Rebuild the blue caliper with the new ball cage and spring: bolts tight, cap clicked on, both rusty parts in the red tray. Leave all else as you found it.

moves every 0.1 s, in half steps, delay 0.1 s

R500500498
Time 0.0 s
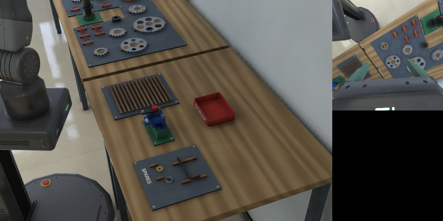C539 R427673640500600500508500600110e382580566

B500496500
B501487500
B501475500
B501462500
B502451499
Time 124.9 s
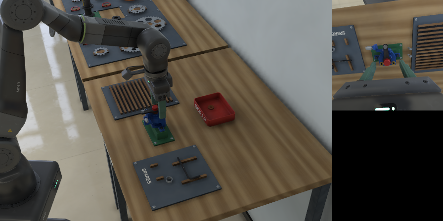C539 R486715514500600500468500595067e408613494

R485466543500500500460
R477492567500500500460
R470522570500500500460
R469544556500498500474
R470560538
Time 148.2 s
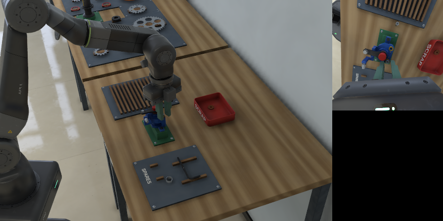C539 R491718509500600500570500572018e411614493

R501498506500388500500
R499498506500388500500
R497500505500396500486
R496500503500434500500
R496500501500480500500
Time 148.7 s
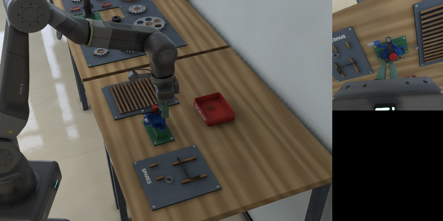C539 R491718510500600500477500597009e412615493

R497500496500540500500
R499500492500588500500
R497500492500610500500
R497500492500614500500
R495500493500614500500
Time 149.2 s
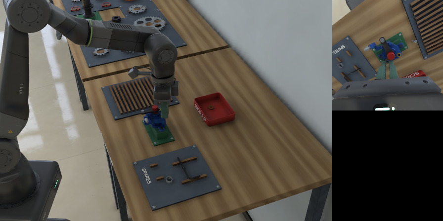C539 R491718510500600500518500598009e412615493

R493500493500612500500
R491500495500612500500
R491500495500606500510
R493500497500566500506
R496500499500514500500
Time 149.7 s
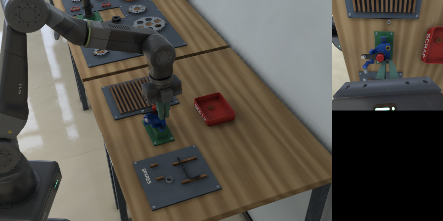C539 R490718508500600500594500535009e411614492

R500500500500456500500
R504498501500412500500
R505498503500392500500
R503498506500388500500
R501498506500388500500
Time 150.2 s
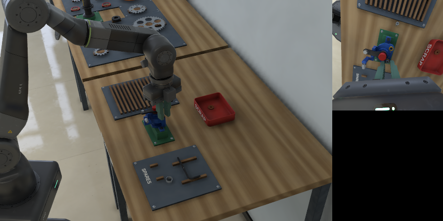C539 R491719508500600500570500571015e412614493

R501498506500390500500
R499498506500390500500
R499500506500396500485
R498500502500432500500
R498498500500480500500
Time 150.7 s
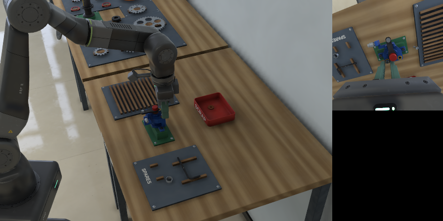C539 R491719510500600500471500596015e412615494

R497498496500540500500
R499498492500588500500
R497498492500610500500
R497498492500612500500
R495498493500612500500
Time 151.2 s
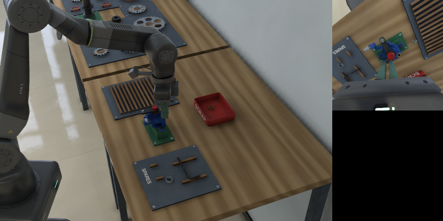C539 R491719509500600500529500596008e412615493

R493498493500614500500
R493498493500614500500
R491498495500606500510
R493498497500564500506
R498498498500514500500
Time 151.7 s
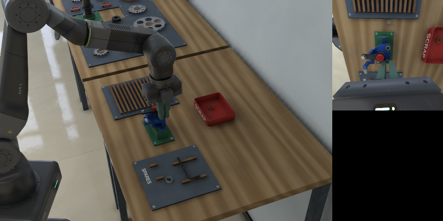C539 R490719508500600500594500535008e411614492

R500498500500456500500
R502500502500412500500
R503500504500392500500
R503498506500390500500
R503498506500390500500
